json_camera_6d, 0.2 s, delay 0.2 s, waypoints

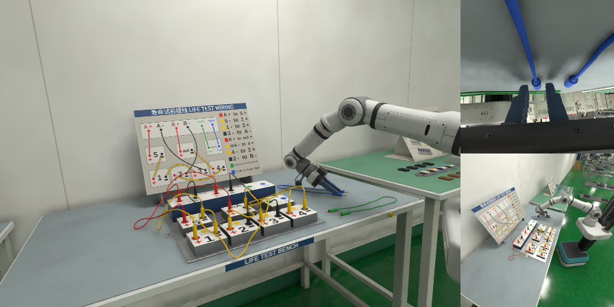R 450 160 1147, 72 60 -35, 55 -18 81, 23. Base. Camera 421, -7 -98 -19
{"arm": {"position": [0.450, 0.160, 1.147], "rotation": [-0.421, 0.782, 0.461, 0.550, -0.184, 0.814], "gripper": 0.023}, "base": [0.000, 0.000, 0.000]}

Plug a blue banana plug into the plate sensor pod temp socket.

{"arm": {"position": [0.450, 0.165, 1.149], "rotation": [-0.422, 0.780, 0.462, 0.550, -0.185, 0.814], "gripper": 0.023}, "base": [0.000, 0.000, 0.000]}
